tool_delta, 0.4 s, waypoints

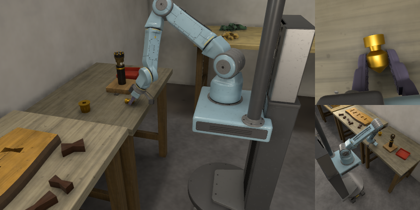R -161 621 1129, -53 84 11, 22 1 97, 28. Base. Camera 1419, -1 49 87, 100 3 0

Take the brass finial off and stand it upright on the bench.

R510499481505495503472
